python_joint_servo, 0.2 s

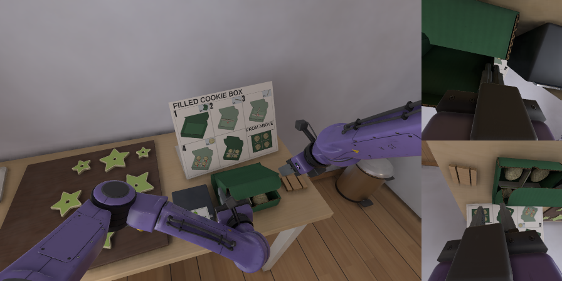R joints 151 6 3 115 29 -18 124, 534 -201 163, 37 22 -90, -59 81 -5, 36. L joints 66 6 73 101 -67 155 49, 476 -3 87, 89 33 -31, -36 93 -3, 6. Torso joints 810. Base. Head 5 45. Camera 131 9 668, 70 6 -71, 9 -100 0
right.servo_j([2.633, 0.110, 0.052, 2.004, 0.498, -0.318, 2.170])
right.gripper.move(0.036)
left.servo_j([1.149, 0.106, 1.280, 1.769, -1.170, 2.707, 0.862])
left.gripper.move(0.006)
torso.move(0.810)
base.move(0.000, 0.000, 0.000)
head.move(0.086, 0.787)

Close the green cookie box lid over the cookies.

right.servo_j([2.629, 0.036, 0.075, 1.878, 0.418, -0.643, 2.133])
left.servo_j([1.148, 0.108, 1.281, 1.769, -1.170, 2.705, 0.866])
left.gripper.move(0.005)
